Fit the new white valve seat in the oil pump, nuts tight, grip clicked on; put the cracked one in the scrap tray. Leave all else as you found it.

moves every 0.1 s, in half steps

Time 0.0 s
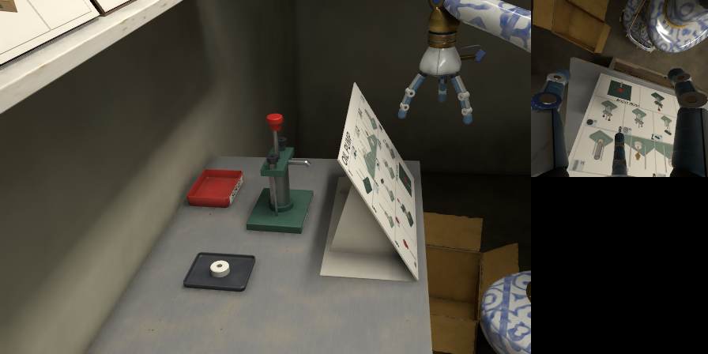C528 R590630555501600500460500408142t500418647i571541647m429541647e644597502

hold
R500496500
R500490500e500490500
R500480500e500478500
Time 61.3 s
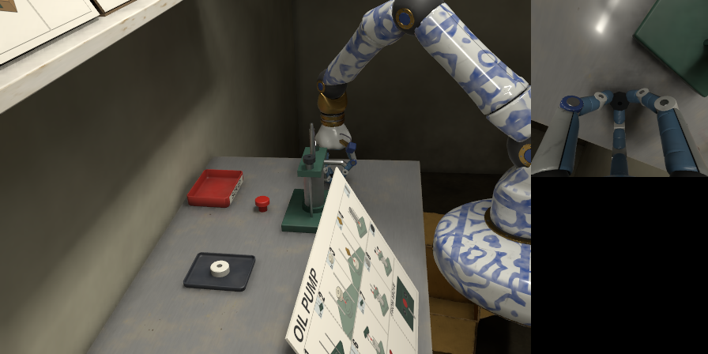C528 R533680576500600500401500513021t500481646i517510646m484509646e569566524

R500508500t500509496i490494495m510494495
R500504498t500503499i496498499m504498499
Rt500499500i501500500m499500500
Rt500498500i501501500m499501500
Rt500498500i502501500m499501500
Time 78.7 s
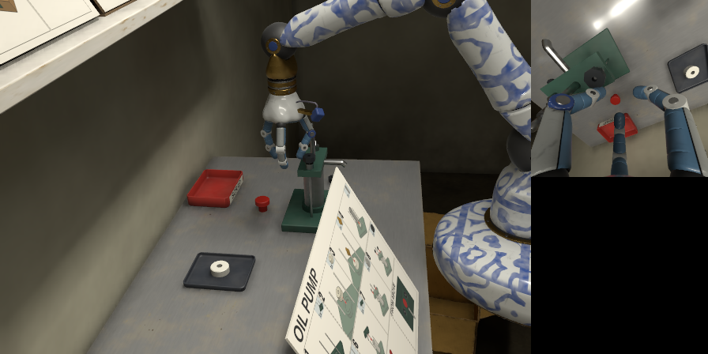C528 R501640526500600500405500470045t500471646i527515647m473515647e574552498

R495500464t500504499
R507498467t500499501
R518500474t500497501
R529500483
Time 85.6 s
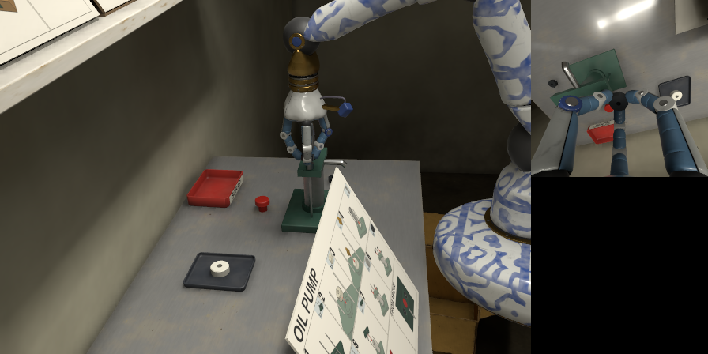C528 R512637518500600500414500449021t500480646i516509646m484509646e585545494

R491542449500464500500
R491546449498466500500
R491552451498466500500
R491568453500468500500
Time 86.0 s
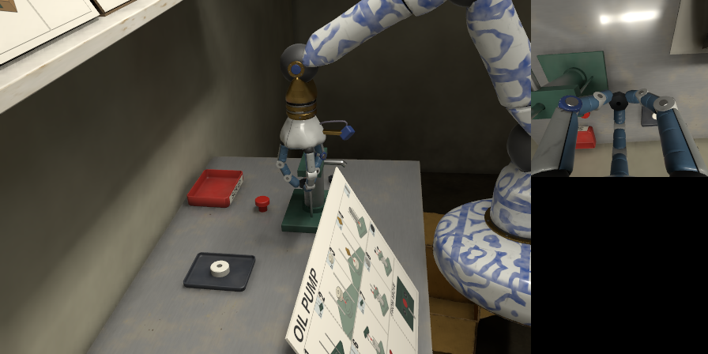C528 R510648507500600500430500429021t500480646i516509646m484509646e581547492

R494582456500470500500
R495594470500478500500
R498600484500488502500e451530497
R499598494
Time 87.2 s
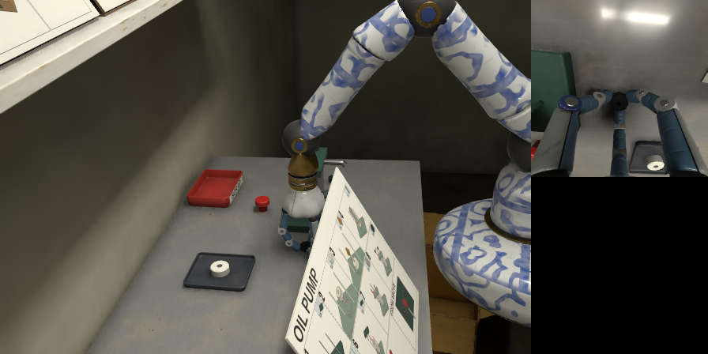C528 R509681501500600500440500420024t500479646i517510646m483510646e564558493

Rt500498500i502501500m499501500
Rt500497500i502501500m498501500
Rt500494500i506503500m494503500
Rt500492500i508504500m492504500
Rt500492500i508504500m492505500
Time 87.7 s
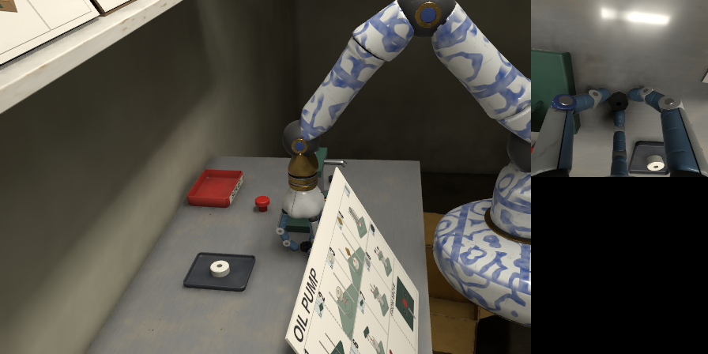C528 R509681501500600500440500420037t500473646i522513646m478513646e564558493

R502496500t500494501i507504501m493504501
R502474500t500496501
R500448500t500499500i500501500m500501500
R500418500t500506498i492496497m508495497
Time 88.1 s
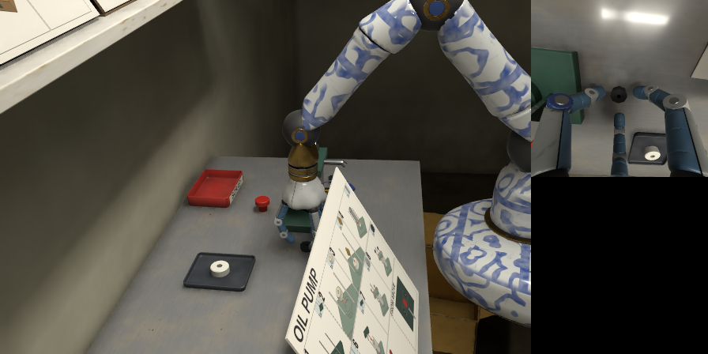C528 R509674501500600500440500420046t500468646i527516646m473516647e567556492

R500400502t500502500i498499500m502499500
R503390508500502498500t500502500i498499500m502498500
R504392520500508498500t500505499i494496498m506496498
R506398538500514498500t500500501i500499500m501500500
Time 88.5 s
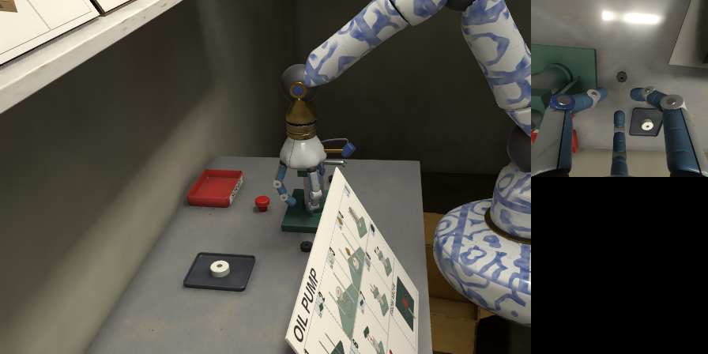C528 R510652504500600500437500422034t500473645i521512645m479512645e578548491

R509406553500520498500t500504499i495497498m505497498
R513418571500528500500t500499501i502501502m498501502
R516430581500532500500i501501501m499500501
R516450579500530498500t500504499i496498499m504498499
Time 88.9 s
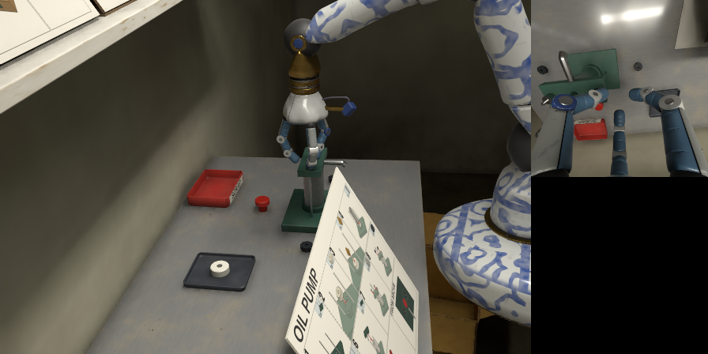C528 R513635519499600500423499436034t500473646i521512646m479512646e586545494

R512472567500526498500t500500501i501501501m499501501
R506506546500518498500t500504499i495497499m505498499
R502532524500508500500t500500501i502501502m498501502
R501530508t500503499i497498499m503498499
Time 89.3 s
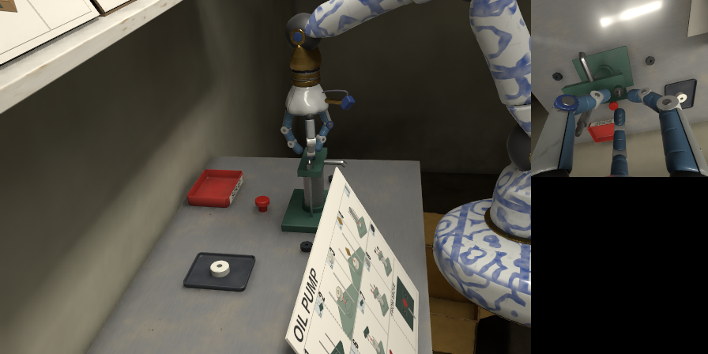C528 R514637527500600499416500445029t500476646i519511646m481511646e584546496

Rt500500501i502501501m498501501
hold
hold
R498516500
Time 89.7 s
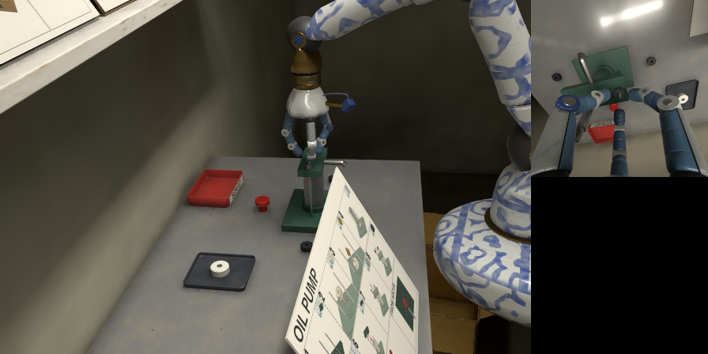C528 R514638527500600500417500445031t500476647i520512646m480511647e584546497

R498532500t500503500i498499500m502499500
R500534500t500509500i493496500m507496500
R502524500500502500500t500505500i496498500m503498500
R500512500t500505498i494497498m506497498
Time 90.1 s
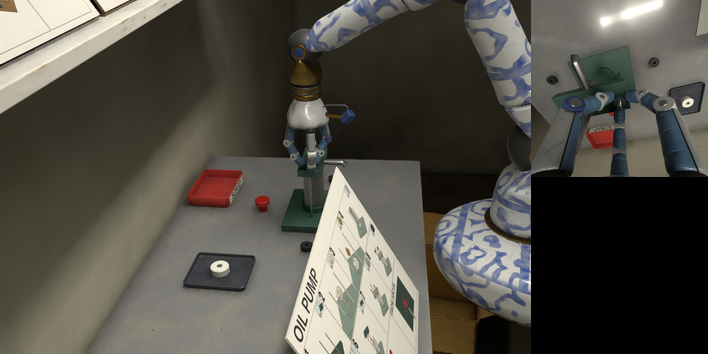C528 R514644527500600500416500446020t500483647i516509647m484509647e582547497

Rt500502500i498499500m502499500
Rt500504500i496498500m504498500
hold
Rt500499500i496498500m504498500
Rt500502499i497498498m504498498
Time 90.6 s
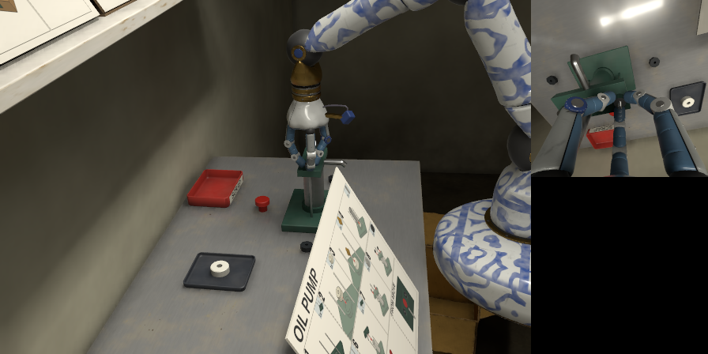C528 R514644527500600500416500446015t500484647i513508647m487508647e582547497

Rt500506497i493496496m507496496
Rt500508496i491495494m509495494
R500498500i492495495m508496495
R500478500
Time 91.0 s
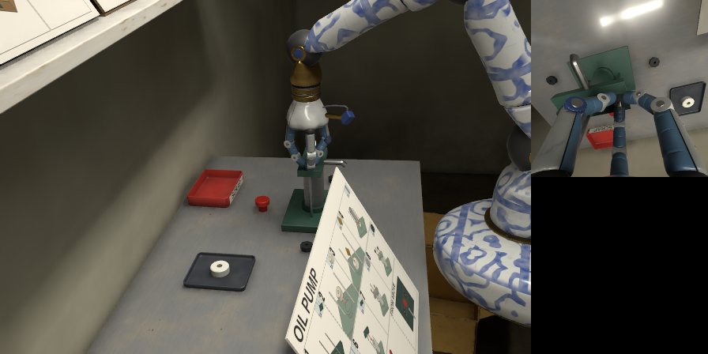C528 R514644527500600500416500446013t500486646i513507646m488507646e582547497

R500452500
R500432498i492496496
R495428492
R484458483
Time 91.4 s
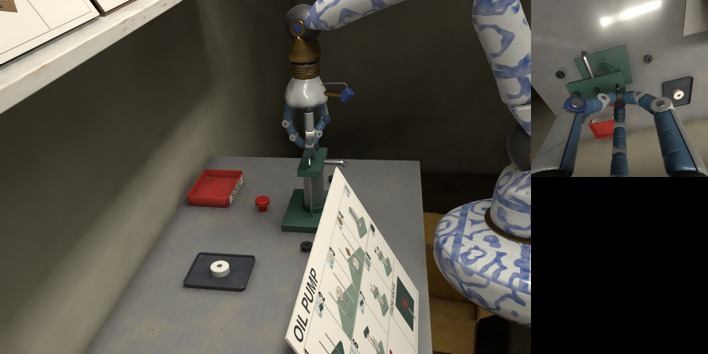C528 R513631526500600500416500446013t500486646i513507646m488507646e586545496

R473498472
R462540461
R455564454500498500500e452522486
R453576450
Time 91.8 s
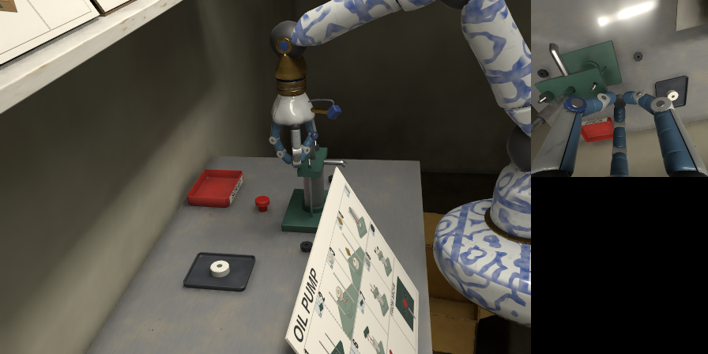C528 R505640518500600500417500445013t500486646i512507646m488507646e579548495

R453580450
R457584454
R462588459
R471596469
